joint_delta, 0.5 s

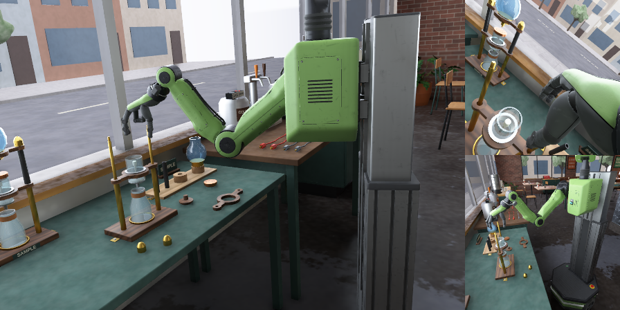R joints 45 2 100 -101 5, 646 -175 322, 13 2 -99, 99 -10 13, 70, tips 15 3 125, 24 87 126, 6 90 126, -10 40 66. Torso joints 660. Base. Camera 31 1014 595, 23 -93 -28, -97 -22 -7

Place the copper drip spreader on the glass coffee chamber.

R456611543476678506t500498500i500506500m500502500r500500500 B500500500
